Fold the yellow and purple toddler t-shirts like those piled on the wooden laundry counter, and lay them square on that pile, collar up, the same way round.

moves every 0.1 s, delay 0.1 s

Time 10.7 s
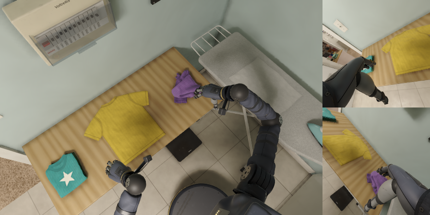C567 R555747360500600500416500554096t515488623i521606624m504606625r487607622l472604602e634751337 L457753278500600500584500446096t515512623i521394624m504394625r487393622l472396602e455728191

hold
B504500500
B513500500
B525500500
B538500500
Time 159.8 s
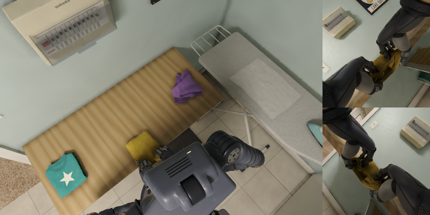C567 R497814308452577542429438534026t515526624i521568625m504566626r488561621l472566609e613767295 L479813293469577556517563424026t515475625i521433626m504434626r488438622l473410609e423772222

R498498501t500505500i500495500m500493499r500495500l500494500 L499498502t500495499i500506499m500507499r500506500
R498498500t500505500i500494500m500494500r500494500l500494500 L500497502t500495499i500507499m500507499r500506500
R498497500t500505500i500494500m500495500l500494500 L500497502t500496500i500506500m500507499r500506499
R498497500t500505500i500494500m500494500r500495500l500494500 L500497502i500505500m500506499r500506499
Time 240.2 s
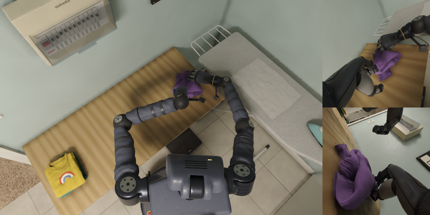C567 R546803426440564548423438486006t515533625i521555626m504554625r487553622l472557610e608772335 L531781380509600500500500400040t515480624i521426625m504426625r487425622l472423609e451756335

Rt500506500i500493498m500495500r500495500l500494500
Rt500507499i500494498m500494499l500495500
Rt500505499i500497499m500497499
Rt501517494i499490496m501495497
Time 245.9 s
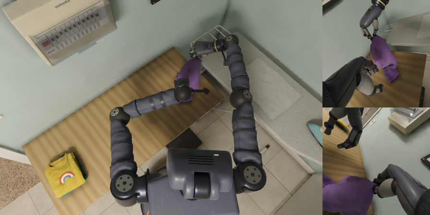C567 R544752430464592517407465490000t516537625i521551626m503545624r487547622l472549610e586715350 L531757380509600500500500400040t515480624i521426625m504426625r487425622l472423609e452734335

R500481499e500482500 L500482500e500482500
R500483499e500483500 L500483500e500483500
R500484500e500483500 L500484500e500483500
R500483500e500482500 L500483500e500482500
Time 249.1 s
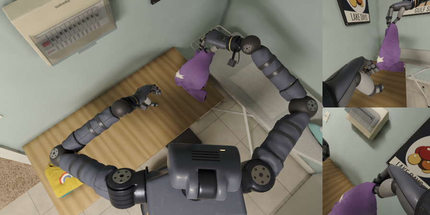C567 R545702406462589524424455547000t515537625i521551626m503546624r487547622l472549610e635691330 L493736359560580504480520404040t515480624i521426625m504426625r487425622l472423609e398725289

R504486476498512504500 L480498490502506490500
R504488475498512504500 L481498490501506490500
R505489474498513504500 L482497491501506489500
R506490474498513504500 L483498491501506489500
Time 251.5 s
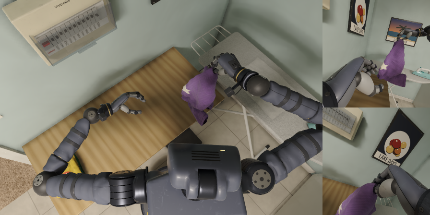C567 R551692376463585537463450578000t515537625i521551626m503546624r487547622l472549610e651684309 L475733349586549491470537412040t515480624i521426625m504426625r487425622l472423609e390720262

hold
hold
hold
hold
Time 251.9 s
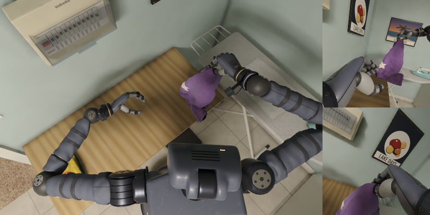C567 R551692376463585537463450578000t515537625i521551626m503546624r487547622l472549610e651684309 L475733349586549491470537412040t515480624i521426625m504426625r487425622l472423609e390720262

hold
hold
hold
hold
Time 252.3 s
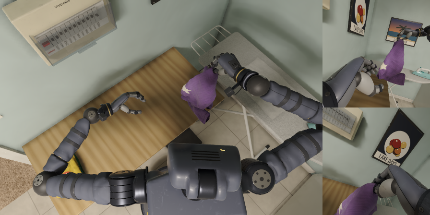C567 R552692376463585537463450578000t515537625i521551626m503546624r487547622l472549610e651684309 L475733349586549491470537412040t515480624i521426625m504426625r487425622l472423609e390720262

hold
hold
hold
hold
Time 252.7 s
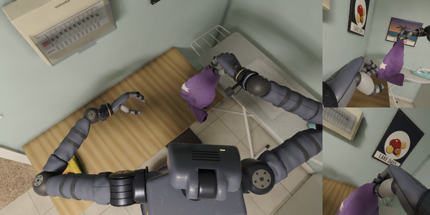C567 R552692376463585537463450578000t515537625i521551626m503546624r487547622l472549610e651684309 L475733349586549491470537412040t515480624i521426625m504426625r487425622l472423609e390720262

hold
hold
hold
hold
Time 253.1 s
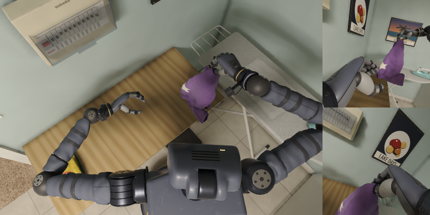C567 R552692376463585537463450578000t515537625i521551626m503546624r487547622l472549610e651684309 L475733349586549491470537412040t515480624i521426625m504426625r487425622l472423609e390720262

hold
hold
hold
hold
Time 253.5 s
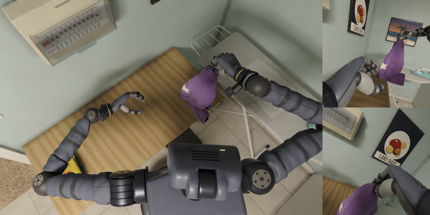C567 R552692376463585537463450578000t515537625i521551626m503546624r487547622l472549610e651684309 L475733349586549491470537412040t515480624i521426625m504426625r487425622l472423609e390720262

hold
hold
hold
hold
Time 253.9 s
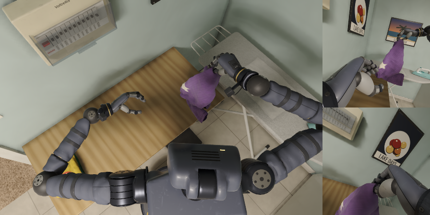C567 R552692376463585537463450578000t515537625i521551626m503546624r487547622l472549610e651684309 L475733349586549491470537412040t515480624i521426625m504426625r487425622l472423609e390720262

hold
hold
hold
hold
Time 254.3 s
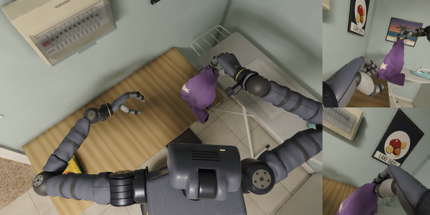C567 R552692376463585537463450578000t515537625i521551626m503546624r487547622l472549610e651684309 L475733349586549491470537412040t515480624i521426625m504426625r487425622l472423609e390720262

B500500501
B500500508
B500500521
R499500500 L499500500 B500500536
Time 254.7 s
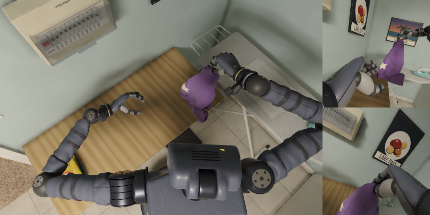C567 R550692376462585536462450578000t515537625i521551626m503546624r487547622l472549610e651684310 L474733348587549492471537412040t515480624i521426625m504426625r487425622l472423609e390720262

R497500500 B500500549
L497500499 B500500559
B500500566
R499499499 B500500571
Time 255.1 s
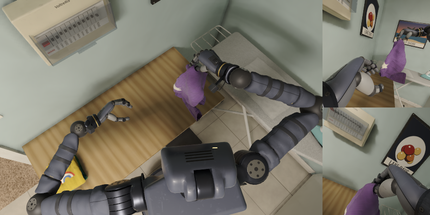C567 R529692378457585530451450571000t515537625i521551626m503546624r487547622l472549610e641684327 L458733339587549506485537408040t515480624i521426625m504426625r487425622l472423609e389720243

B500500574
B500500575
B500500572
B500500566
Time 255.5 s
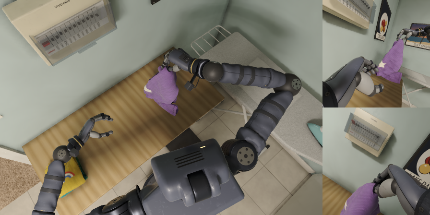C567 R499692376452585520436450559000t515537625i521551626m503546624r487547622l472549610e620684350 L439733322583549525505537407040t515480624i521426625m504426625r487425622l472423609e393720213

B500500557
B500500547
R502500501 B500500535
R502500501 L501500501 B500500522
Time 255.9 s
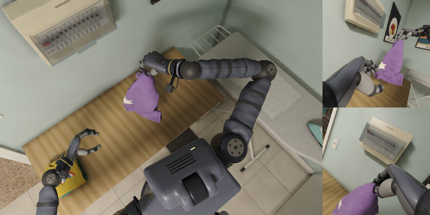C567 R478692369449585512427450547000t515537625i521551626m503546624r487547622l472549610e600684365 L428733306578549538520537409040t515480624i521426625m504426625r487425622l472423609e400720190

R502500501 L501500501
R502500501 L501500502
L501499501500501500500
hold
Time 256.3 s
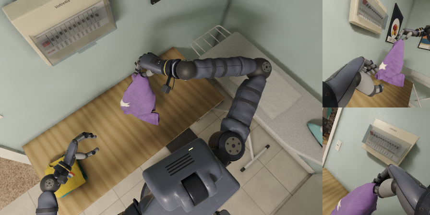C567 R476692368449585511426450546000t515537625i521551626m503546624r487547622l472549610e595684368 L427733304577549540523537410040t515480624i521426625m504426625r487425622l472423609e403721185

L500500500
hold
hold
hold
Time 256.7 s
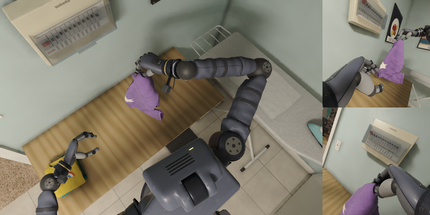C567 R476692369449585511426450546000t515537625i521551626m503546624r487547622l472549610e596684367 L427733305578549539522537410040t515480624i521426625m504426625r487425622l472423609e402721186

hold
hold
hold
hold
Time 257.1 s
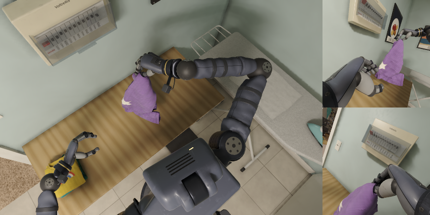C567 R476692369449585511426450546000t515537625i521551626m503546624r487547622l472549610e596684367 L427733305578549539522537410040t515480624i521426625m504426625r487425622l472423609e402721186

hold
hold
hold
hold
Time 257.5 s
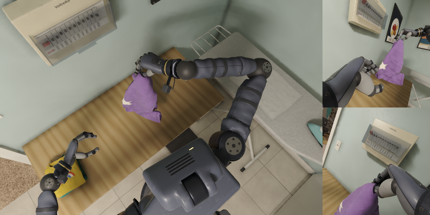C567 R476692369449585511426450546000t515537625i521551626m503546624r487547622l472549610e596684367 L427733305578549539522537410040t515480624i521426625m504426625r487425622l472423609e402721186

hold
hold
hold
hold
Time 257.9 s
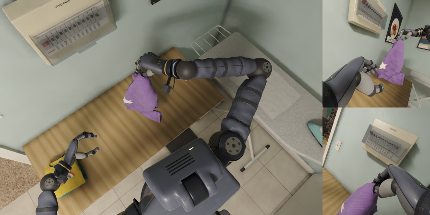C567 R476692369449585511426450546000t515537625i521551626m503546624r487547622l472549610e596684367 L427733305578549539522537410040t515480624i521426625m504426625r487425622l472423609e403721186

hold
hold
hold
hold
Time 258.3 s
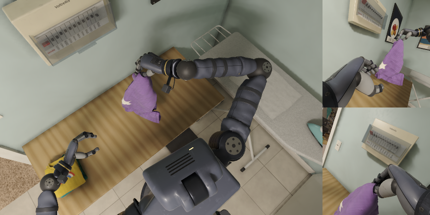C567 R476692369449585511426450546000t515537625i521551626m503546624r487547622l472549610e596684367 L427733305578549539522537410040t515480624i521426625m504426625r487425622l472423609e403721186

hold
hold
hold
hold
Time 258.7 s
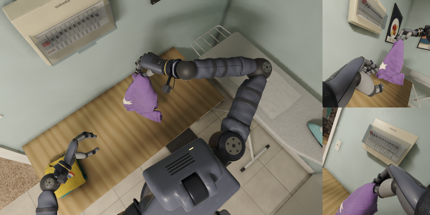C567 R476692369449585511426450546000t515537625i521551626m503546624r487547622l472549610e596684367 L427733305578549539522537410040t515480624i521426625m504426625r487425622l472423609e403721186

hold
hold
hold
hold
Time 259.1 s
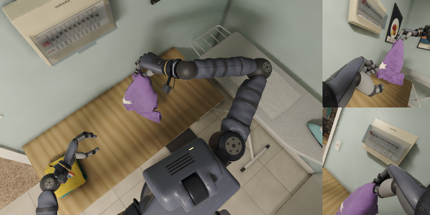C567 R476692369449585511426450546000t515537625i521551626m503546624r487547622l472549610e596684367 L427733305578549539522537410040t515480624i521426625m504426625r487425622l472423609e403721186

hold
hold
hold
hold
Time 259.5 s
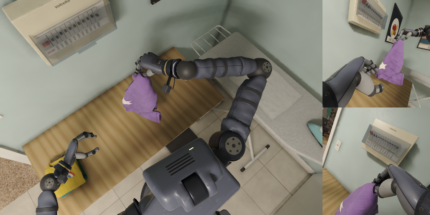C567 R476692369449585511426450546000t515537625i521551626m503546624r487547622l472549610e596684367 L427733305578549539522537410040t515480624i521426625m504426625r487425622l472423609e403721186

hold
hold
hold
R497501501499503501500 L504505499502502507500t500504500i500496500m500497500r500497500l500497500
R493502501497506501500 L507510498504503514500t500512500i500488500m500488500r500489500l501489500
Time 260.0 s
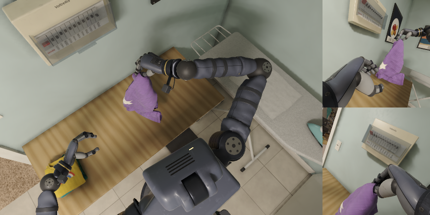C567 R476692369449585511426450546000t515537625i521551626m503546624r487547622l472549610e596684367 L427733305578549539522537410040t515480624i521426625m504426625r487425622l472423609e403721186

R491502501497507501500 L509512497505504516500t500512500i500488500m500488500r500488500l501491501
R491502502497507501500 L509512497506504516500
R492502502497508502500 L510512497506504516500l500498500
R492502501497508502500 L511512497505504516500
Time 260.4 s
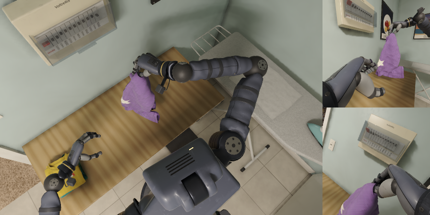C567 R473693369449585512432451554000t515537625i521551626m503546624r487547622l472549610e591683369 L430738304567563539508547412063t515492624i521414625m504414625r487413622l473412610e403721185

R492502501497507501500 L511512498505504517500
R492502502497507501500 L511511498505504517500
R492502502497507502500 L511511498505504516500
R492502501497507502500 L511511498505504516500
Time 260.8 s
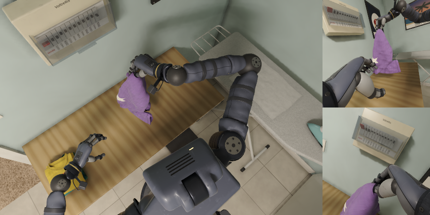C567 R469694370448584514440452564000t515537625i521551626m503546624r487547622l472549610e585682372 L434744303552575541490553416065t515493624i521413625m504413625r487413622l472411609e403721184

R492502501497508502500 L511510499506504516500
R492502502497508501500 L512510499506504516500
R492502502497507501500 L513511499505503516500
R492502501497507502500 L512510499505503516500
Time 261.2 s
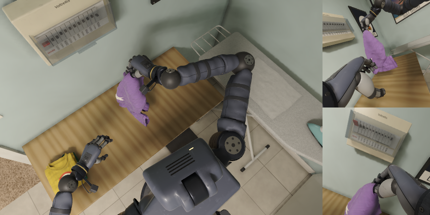C567 R465695371448584516449454572000t515537625i521551626m503546624r487547622l472549610e578682373 L438749302536582545472555422065t515493624i521413625m504413625r487413622l472411609e403721184

R492502501497507502500 L512510499507505515500e499499501
R492502502497508501500 L512510499509506513500
R492502502497508501500e484495502 L512510499511507510500
R491502501497507501500e485496502 L512511499513508508500
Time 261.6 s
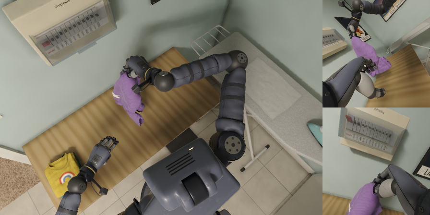C567 R462696372447583518458457580000t515537625i521551626m503546624r487547622l472549610e572681375 L443753302520583552454555430065t515493624i521413625m504413625r487413622l472411609e403721184

R492502501497507502500e485496501 L511511499514508507500
R492502501497507502500 L512510499514508507500
R492501501497507501500 L512510500514508508500
R493502502497507501500 L512510500514508508500
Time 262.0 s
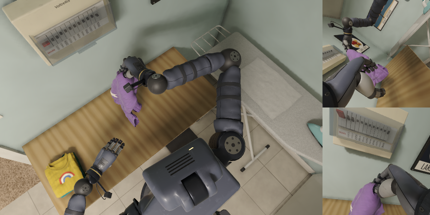C567 R458697372447583519468459586000t515537625i521551626m503546624r487547622l472549610e565679375 L448757302518574565441561448065t515493624i521413625m504413625r487413622l472411609e409731182

R495502501 L512510500514508508500
L513510501513508508500
L514509501513508508500
L514509501514509508500
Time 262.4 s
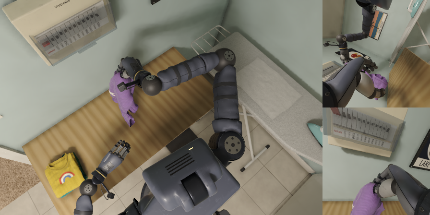C567 R456698373448583520473462588000t515537625i521551626m503546624r487547622l472549610e560679375 L453761303519561577428562468065t515493624i521413625m504413625r487413622l472411609e420745182

L514509502514509508500
L513510502513508508500
R500499500 L513509502513508507500e513516508
L514509502513508507500e512514509
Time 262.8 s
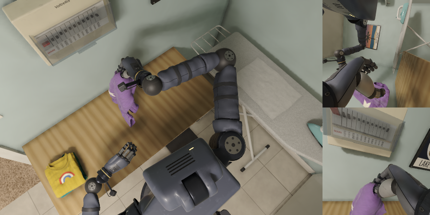C567 R456698373448583520473461588000t515537625i521551626m503546624r487547622l472549610e561679375 L459765304523547585418557490065t515493624i521413625m504413625r487413622l472411609e429754184

R500499500500501500500 L514508503514508508500e512514511
L514507503513508508500
L509504502508505505500
R500500500
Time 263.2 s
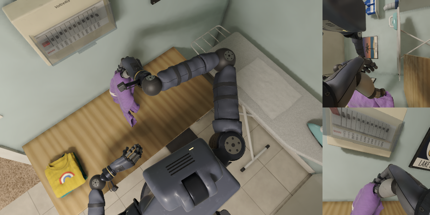C567 R456697373448583521474461589000t515537625i521551626m503546624r487547622l472549610e560679375 L466768305529532590413547511065t515493624i521413625m504413625r487413622l472411609e435761189

hold
hold
hold
hold
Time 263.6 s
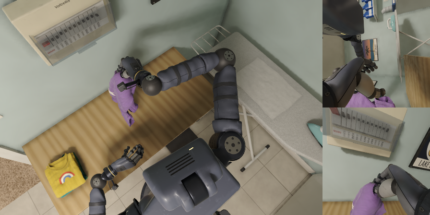C567 R456697373448583521474461589000t515537625i521551626m503546624r487547622l472549610e560679375 L466768306530530591412546514065t515493624i521413625m504413625r487413622l472411609e435761189

hold
hold
hold
hold
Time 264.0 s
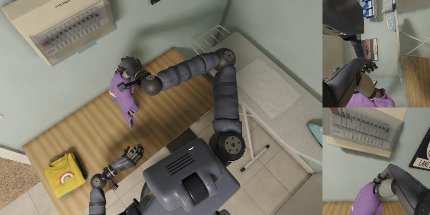C567 R456698373448583521474461589000t515537625i521551626m503546624r487547622l472549610e560679375 L466768306530530591412546513065t515493624i521413625m504413625r487413622l472411609e435761189

hold
hold
hold
hold
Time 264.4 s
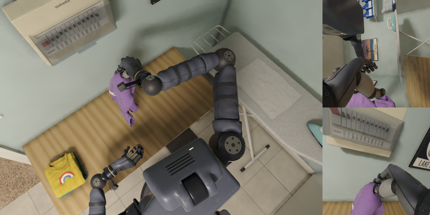C567 R456698373448583521474461589000t515537625i521551626m503546624r487547622l472549610e560679375 L466768306530530591412546513065t515493624i521413625m504413625r487413622l472411609e435761189

hold
hold
hold
hold
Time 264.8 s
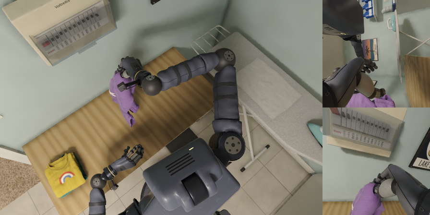C567 R456698373448583521474461589000t515537625i521551626m503546624r487547622l472549610e560679375 L466768306530530591412546513065t515493624i521413625m504413625r487413622l472411609e435761189

L501501500t500498500i500501500m500501500l500499500
L504501504498496503500t500494500i500505500m500505500r500504500l500503500
L508500509497491506500l500503500
L508499513497489507500i500505500m500505500r500504500l500502500
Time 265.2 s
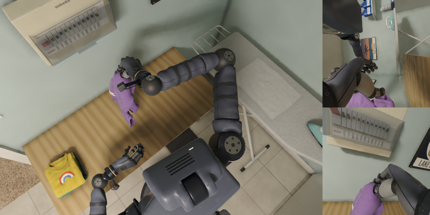C567 R456698373448583521474461589000t515537625i521551626m503546624r487547622l472549610e560679375 L467768307525533591410543509059t515490624i521416625m504416625r487414622l473414610e435761189

R501500500 L507499515497489508500t500493500i500503500m500501500r500504500l499501499
L504500517497489508500t500499500m500501500l499495498
L501500518498489507500t500494500i500504500m500502500l499499498
L500500520498489507500t500502500i501500500m500501500
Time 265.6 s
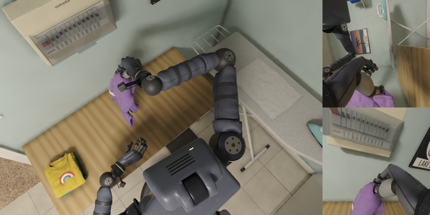C567 R456698373448583521474461589000t515537625i521551626m503546624r487547622l472549610e560679375 L469769314505539592406533492051t515485624i521420625m504419625r487419622l473418611e433761191

L499499521498489508500i500499500l500501499
L498499522497489508500l500499499
L497501523497489507500
L494502525497489507500
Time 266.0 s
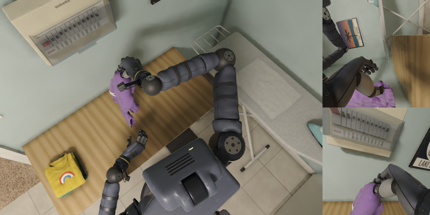C567 R456698373448583521474461589000t515537625i521551626m503546624r487547622l472549610e560679375 L468769323486541590406522475051t515486624i521420625m504420625r487419622l473417609e437766198

L492503527497489507500
L488503530497491506500
L485504533497493505500
L482505535497494504500e509507536
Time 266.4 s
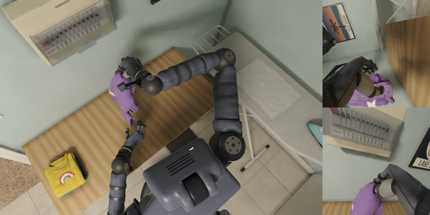C567 R456698373448583521474461589000t515537625i521551626m503546624r487547622l472549610e560679375 L463770335470543585409512461052t515486624i521420625m504420625r487419622l473417609e449774210

L483506532498494503500
L490504519
hold
L500499499500500500500
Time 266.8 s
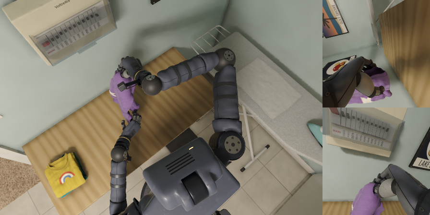C567 R456698373448583521474462589000t515537625i521551626m503546624r487547622l472549610e560679375 L457772346463544582411508455052t515486624i521420625m504420625r487419622l473417609e452776223

hold
hold
hold
hold
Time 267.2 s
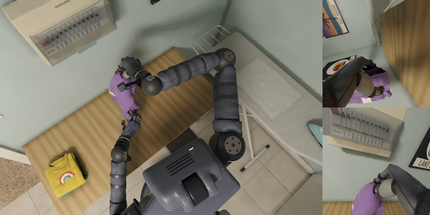C567 R456698373448583521474461589000t515537625i521551626m503546624r487547622l472549610e560679375 L457772346463544582411508455052t515486624i521420625m504420625r487419622l473417609e452776223

hold
hold
hold
hold
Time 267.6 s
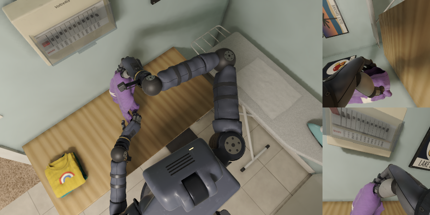C567 R456698373448583521474461589000t515537625i521551626m503546624r487547622l472549610e560679375 L457772346463544582411508455052t515486624i521420625m504420625r487419622l473417609e452776223

hold
hold
hold
hold
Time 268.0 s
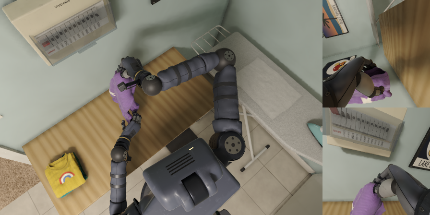C567 R456698373448583521474461589000t515537625i521551626m503546624r487547622l472549610e560679375 L457772346463544582411508455052t515486624i521420625m504420625r487419622l473417609e452776223

hold
hold
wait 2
L500500500t500495500i500505500m500505500r500505500l500505500
L499501501
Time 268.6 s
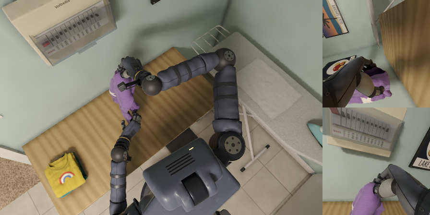C567 R456698373448583521474461589000t515537625i521551626m503546624r487547622l472549610e560679375 L457772346463544582411508455051t515486624i521420625m504420625r487419622l473417609e452776223

Lt500495500i500505500m500505500r500505500l500505500
L499501501t500496500i500505500m500505500r500506500l500505500
Lt500496500i500505500m500505500r500506500l500505500
L499500500t500496500i500505500m500505500r500506500l500505500
